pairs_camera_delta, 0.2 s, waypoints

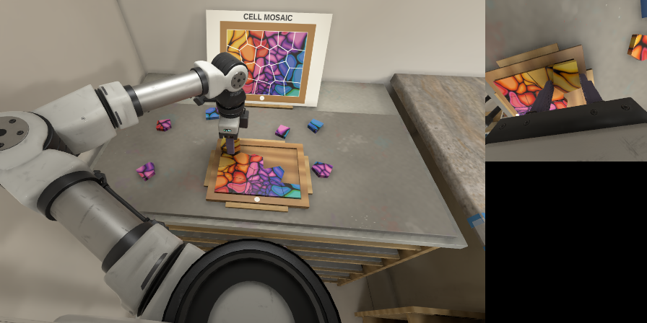R -31 -57 643, -1 60 80, 12 -80 59, 50. Base. Head 5 53. Camera 547, 0 -60 -80

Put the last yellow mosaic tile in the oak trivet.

position x=+2 y=+1 z=+2 rotation rx=+0.0 ry=-0.7 rz=-1.2 grip=-6 | base forward=+0 left=+0 turn_left=+0.0 | head pan=-0.2 tilt=-0.1
